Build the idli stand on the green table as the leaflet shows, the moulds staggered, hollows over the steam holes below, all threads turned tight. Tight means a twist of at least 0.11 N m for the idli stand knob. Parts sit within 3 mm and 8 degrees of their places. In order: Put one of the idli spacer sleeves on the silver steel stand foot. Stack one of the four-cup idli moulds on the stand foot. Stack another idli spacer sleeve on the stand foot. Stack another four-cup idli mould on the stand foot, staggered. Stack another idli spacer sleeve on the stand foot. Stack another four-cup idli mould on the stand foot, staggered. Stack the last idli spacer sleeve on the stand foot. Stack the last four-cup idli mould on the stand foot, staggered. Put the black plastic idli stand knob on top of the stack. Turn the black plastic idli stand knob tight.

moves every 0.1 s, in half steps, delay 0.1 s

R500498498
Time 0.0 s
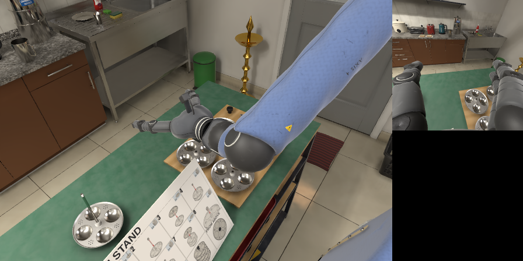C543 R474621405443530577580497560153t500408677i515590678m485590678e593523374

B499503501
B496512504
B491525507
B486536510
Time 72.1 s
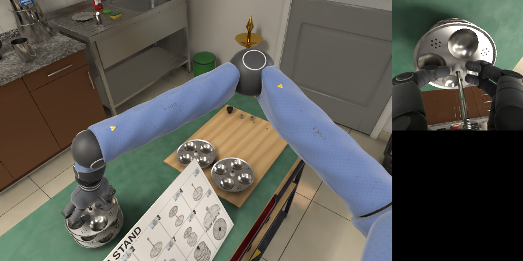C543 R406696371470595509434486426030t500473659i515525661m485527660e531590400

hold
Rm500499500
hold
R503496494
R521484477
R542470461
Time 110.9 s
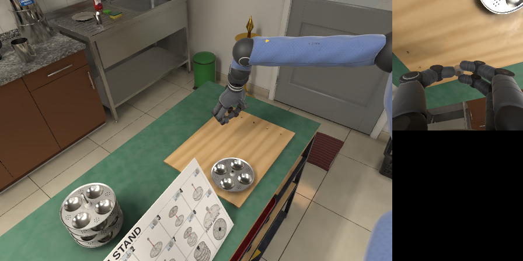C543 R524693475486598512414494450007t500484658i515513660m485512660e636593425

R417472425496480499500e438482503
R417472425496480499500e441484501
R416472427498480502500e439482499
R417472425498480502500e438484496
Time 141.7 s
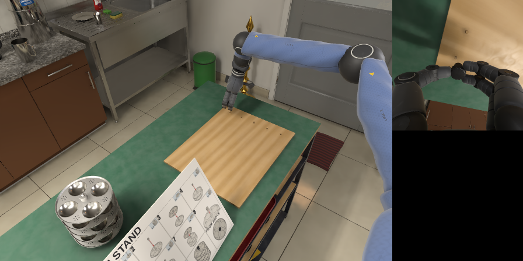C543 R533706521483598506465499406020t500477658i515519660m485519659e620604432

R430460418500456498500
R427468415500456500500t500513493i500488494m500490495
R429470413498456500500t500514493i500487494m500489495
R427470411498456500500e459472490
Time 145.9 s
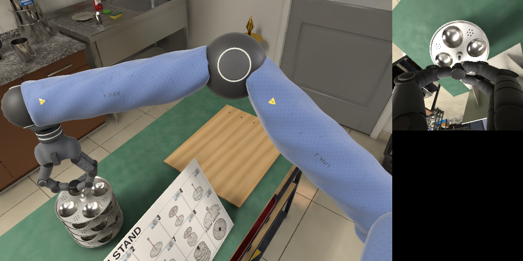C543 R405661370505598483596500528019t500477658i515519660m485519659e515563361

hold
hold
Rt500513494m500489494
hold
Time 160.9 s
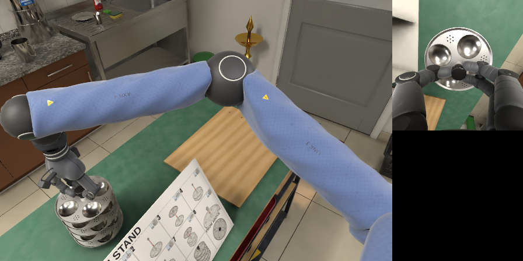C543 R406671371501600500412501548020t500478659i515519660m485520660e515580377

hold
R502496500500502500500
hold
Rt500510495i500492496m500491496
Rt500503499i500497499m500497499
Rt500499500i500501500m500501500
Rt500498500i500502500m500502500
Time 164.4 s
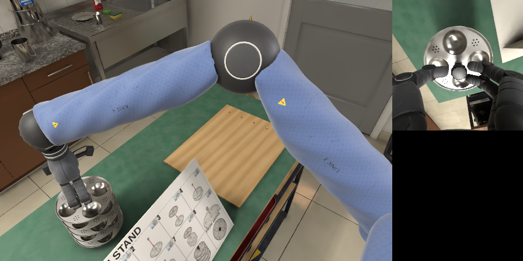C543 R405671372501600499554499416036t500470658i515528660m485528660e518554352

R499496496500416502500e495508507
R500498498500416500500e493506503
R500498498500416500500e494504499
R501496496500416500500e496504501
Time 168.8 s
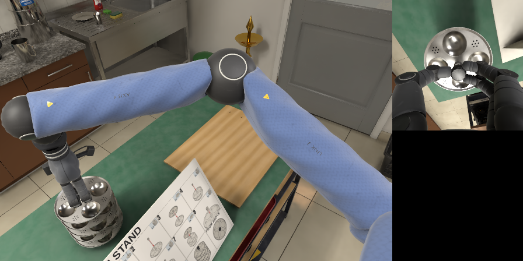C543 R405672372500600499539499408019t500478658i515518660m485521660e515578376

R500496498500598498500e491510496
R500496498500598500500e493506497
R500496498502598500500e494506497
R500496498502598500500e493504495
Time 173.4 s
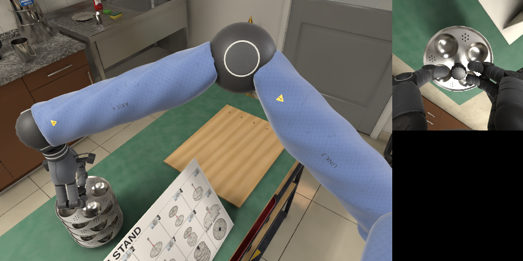C543 R405672372501600500520499402037t500470659i515529660m485528660e518557357

R501498496500410502500
R501496496500416502500e499498494
R500496498500416502500e497508507
R500498500500416500500e495508503
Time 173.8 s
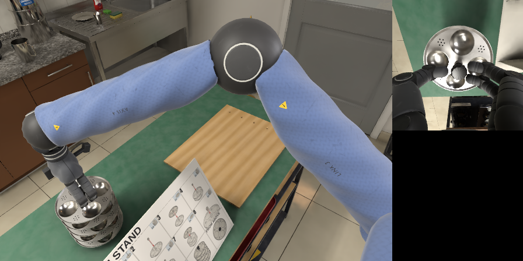C543 R405671371501600500577499437037t500470659i515529660m485528660e518553350

R501498496500416500500e496504499
R501496494500416500500e496506501
R501496496500416500500e495508505
R501498496498416500500e495508503
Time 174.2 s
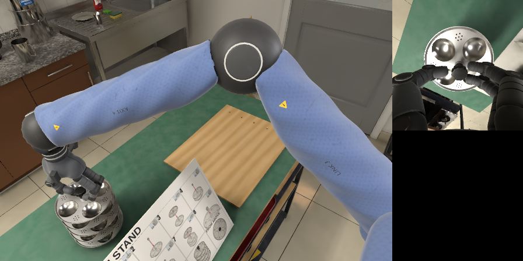C543 R405672371501600500600499493037t500470659i515529660m485528660e518553350

R501498496498416500500e495506503
R503498496500416500500e495506503
R503496496500416500500e497506506
R503498496500414500500e496504499
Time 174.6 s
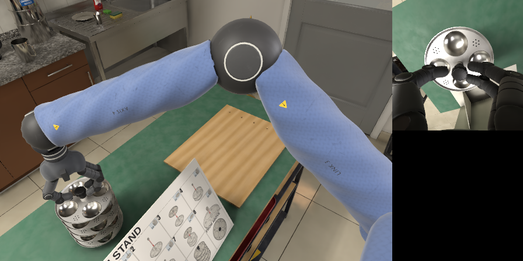C543 R405671371501600500585499552037t500470659i515529660m485528660e518553350

R503498496500414500500e496504497
R503498496500416500500e496506501
R503498496498416500500e497508506
R502498498498416500500e496504501
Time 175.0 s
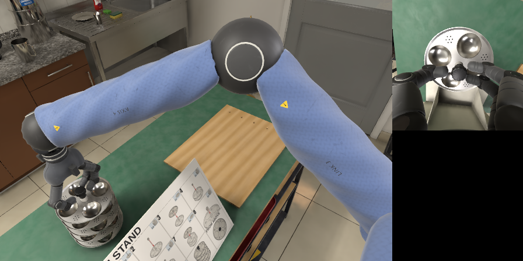C543 R405672371501600500539500592037t500470659i515529660m485528660e518553350

R502498498500434500500
R502496498500466500500e496504499
hold
hold
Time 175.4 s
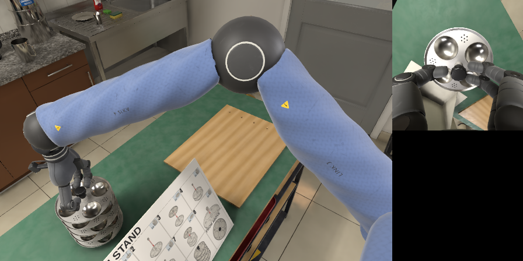C543 R405671371501600500494500600037t500470659i515529660m485528660e518552349

R500498498
hold
hold
R501498496
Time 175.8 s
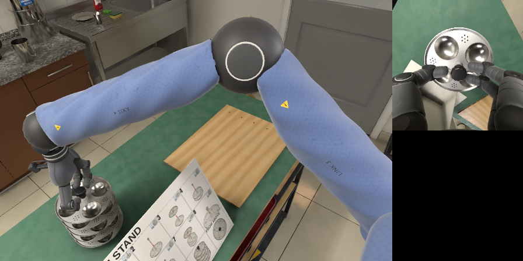C543 R405671371501600499494501600037t500470659i515529660m485528660e518553350

hold
hold
hold
Rt500508500i500492501m500492501
Rt500512500i500489501m500488501
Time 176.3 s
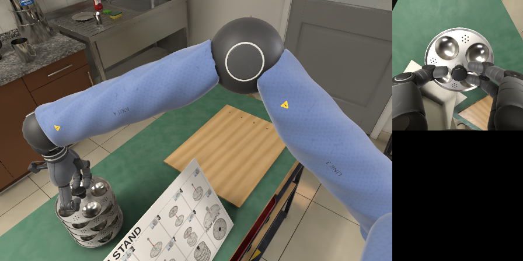C543 R405672371501600499494501600036t500470659i515528660m485528660e518553350

Rt500511500i500488500m500488500
Rt500508500i500494500m500501499
Rt500499498i500498498m500496497
Rt500504495i500494496m500491495
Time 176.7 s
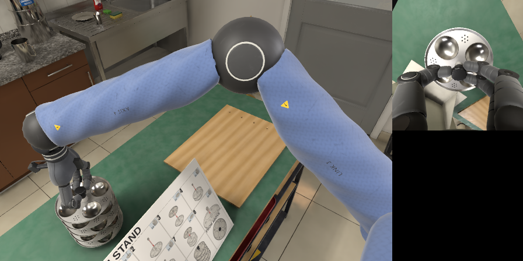C543 R405671371501600499494501600022t500478660i515521662m485524662e518553350

Rt500508492i500489493m500485493
Rt500511493i500489494
R501496496502524500500m500487494
R499494496502564500500t500513494i500489496m500486495
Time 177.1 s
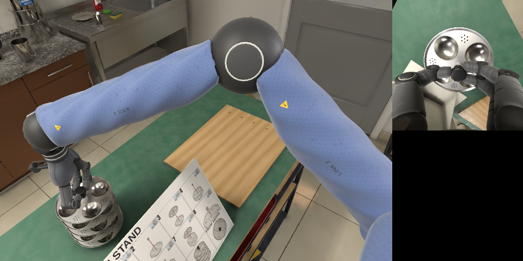C543 R405672371501600500495500600020t500478657i515519659m485522660e518553350

R499494496500594500500
R499494496500606500500i500489495m500485494
R498496498502608500500
R499496496502608500500
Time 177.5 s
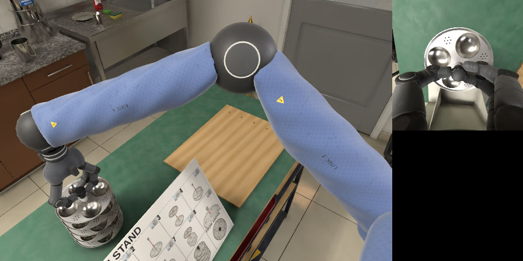C543 R405672371501600499558500581020t500478658i515519660m485522661e518557356

R499494496502608500500
R499496496500608500500
R499496496500608500500
R498496498502608500500
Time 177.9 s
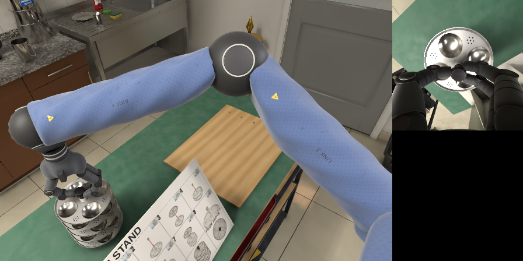C543 R405672371500600499598500517020t500478658i515519660m485522661e517564364

R500496498502608498500
R501496496500608498500
R499494496500606500500
R500494498502606500500
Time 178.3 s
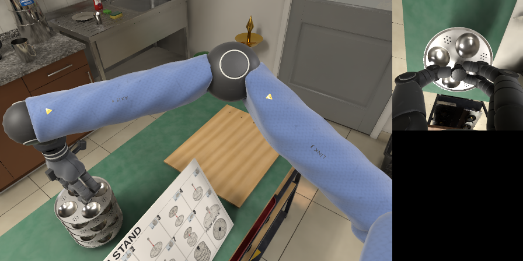C543 R405672372501600499582499443020t500478658i515519660m485521661e516572371

R500496498502608500500
R501494496502608498500
R501496496500606498500e487526506
R501496496500602500500e492510500
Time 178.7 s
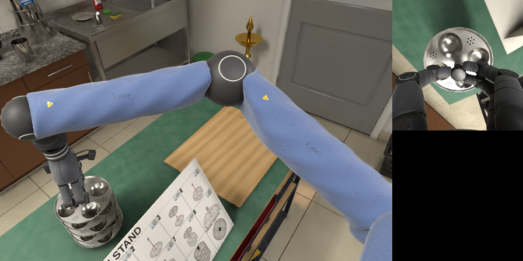C543 R405672372501600500520500402020t500478658i515519660m485521661e515579376

R500494498502600500500e494506499
R500494498502598500500e493506497
R501496496500598500500e491506496
R501494496500598500500e493504495
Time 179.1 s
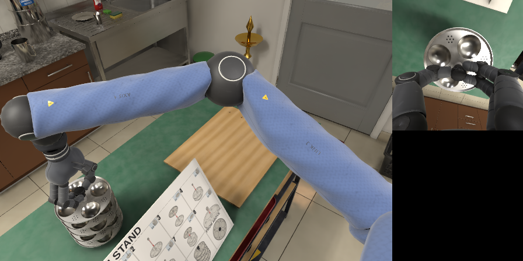C543 R406672372500600500450500413020t500478658i515518660m485521661e515580377

R501494496500598500500e493504495
R499494496500598500500e493506497
R500494498500598500500e494504497
R500494498500598500500e494504497
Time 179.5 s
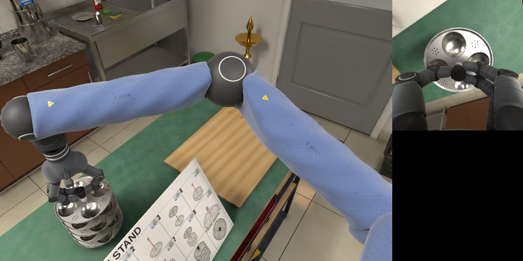C543 R406672371501600500406500466020t500478658i515518660m485521661e515581377

R500494498500598500500e494504497
R500494498500600500500e494504497
R503494496502600500500t500511494i500490495m500487494e494504497
R503494496502584500500t500513493i500489494m500485493e494504497
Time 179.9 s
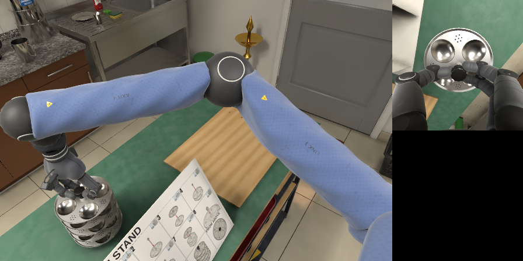C543 R405672371501600500406501535020t500478658i515518660m485521661e514580377

R503494496500546500500
Ri500491495
hold
R503494496500502500500
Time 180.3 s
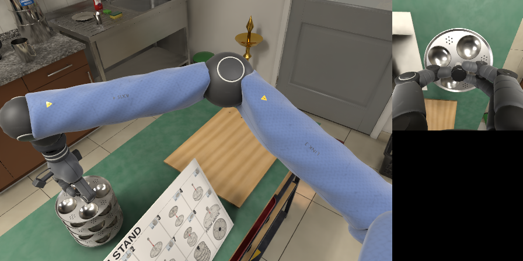C543 R405672371501600500420501560019t500478658i515517660m485522661e514581377

hold
hold
R501500496e498502498
R501504494500504502500e499492494
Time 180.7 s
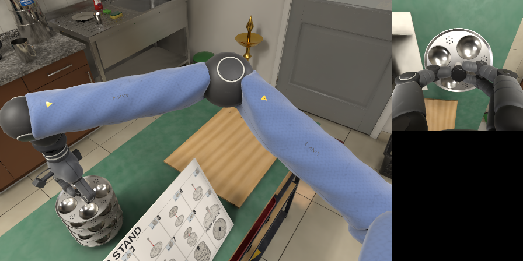C543 R405672371501600500421501561019t500478658i515517660m485522661e514581377

R501504494500526500500e501484486
R499504494500548500500e500478480
R499502494500560500500
R499502494500560500500e491530515
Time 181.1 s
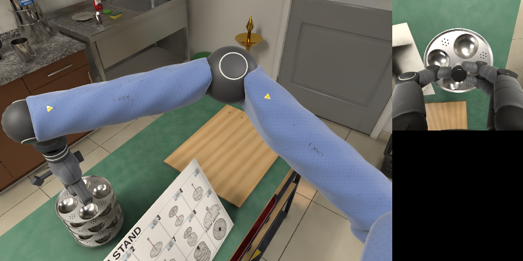C543 R406672371501600500436501577019t500478657i515517659m485522660e515576374

R499502496500540500500
hold
hold
Ri500495497
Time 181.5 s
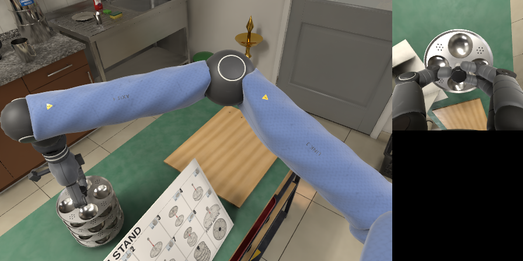C543 R405673371501600500455501589018t500478657i515514658m485523660e514579376

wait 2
Rt500506498i500497499m500491497
Rt500500499i500499500m500499500
Rt500498500i500501500m500501500
Rt500497500i500503500m500502500
Rt500496500i500504500m500503500
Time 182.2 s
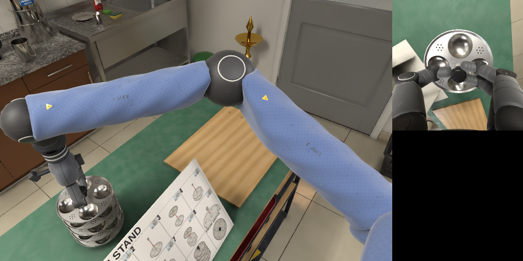C543 R405673371501600500455501589021t500477657i515515659m485525661e514579376

Rt500492502i500513500m500507500
Rt500493501i500517501m500508500
Rm500505500
Ri500505501m500500499
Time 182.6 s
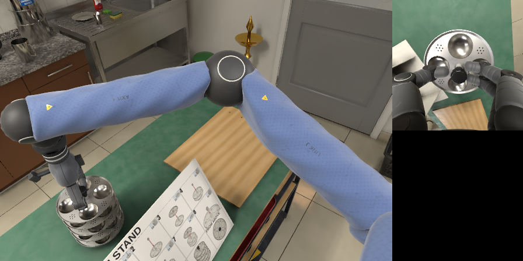C543 R405673371501600499455501589036t500470658i515526659m485531661e514579376

hold
hold
Rm500499500
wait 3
R502474498503492505500
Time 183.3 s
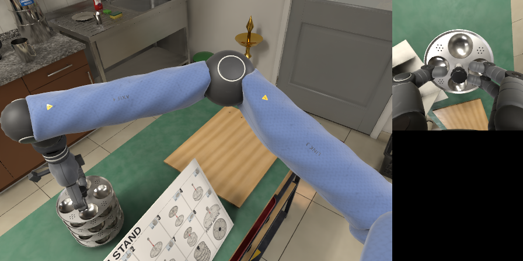C543 R405673371501600499455501589041t500468658i515531660m485531660e514579376

R505448497506482511500e531464506
R515426499511476518500e561446520
R525424499514474525500e582448540
R536424503517472530500e603452558
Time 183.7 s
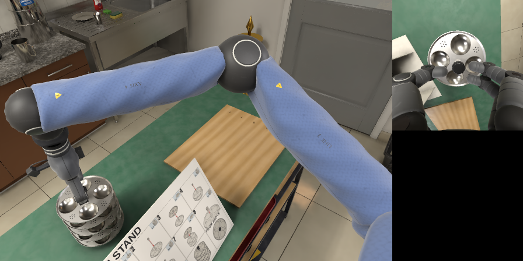C543 R407662371491600505444491583041t500468658i515531660m485531660e521572378

R544432506520474534500e616460565
R548436505522476537500e622468566
R546438503520476534500e619476559
R540444502517478530500e602482550
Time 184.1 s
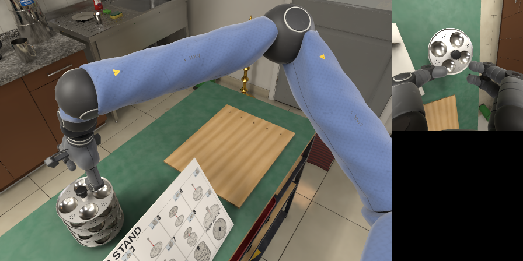C543 R415648372466593515436465568041t500468658i515531660m485531660e545562390

R533454500514482525500e582492540
R516474499508490514500
hold
R497500495500498500500
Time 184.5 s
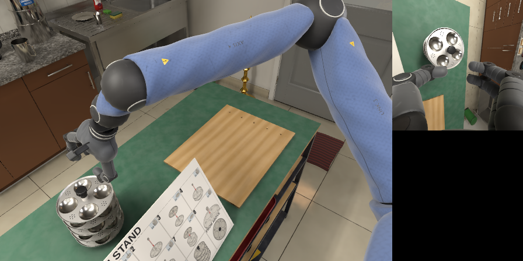C543 R420640373451585519435450558040t500468658i515531660m485531660e562558397

hold
hold
hold
hold
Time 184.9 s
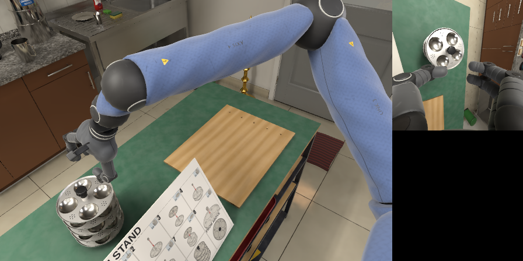C543 R420641373451585518435450557040t500468658i515531660m485531660e563559398

hold
hold
hold
hold
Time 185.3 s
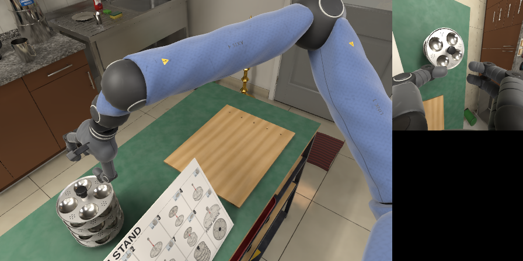C543 R420641373451585518435450557040t500468658i515531660m485531660e563559398

hold
hold
hold
hold
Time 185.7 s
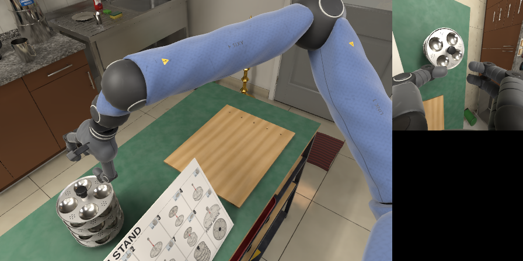C543 R420641373451585518435450557040t500468658i515531660m485531660e563559398

done
